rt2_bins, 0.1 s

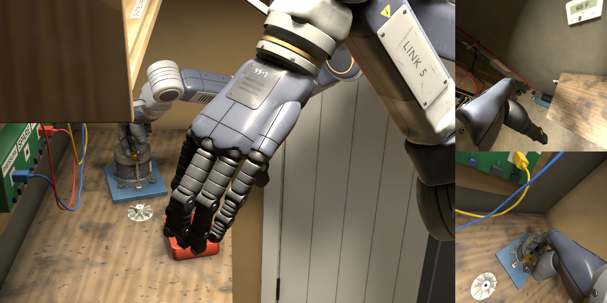R 452 -502 976, 0 0 -100, 23 -97 0, 15, tips 15 31 124, 24 61 125, 6 63 125, -10 40 61, -21 39 55. L 627 279 1352, 4 -9 -100, -93 -36 -1, 96, tips 15 12 123, 21 -106 124, 4 -106 125, -13 -107 122, -28 -104 102. Base. Camera 851 721 1678, -40 -78 -48, -89 46 0

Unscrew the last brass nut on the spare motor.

0 128 128 127 128 128 149 254 128 128 128 128 128 128 128 128 128 128 128 128 128 128 128 128 128 128 128 128 128 0 128 128 128 128 128 128 128 128 128 128 128 128 128 128 128 128 128 128
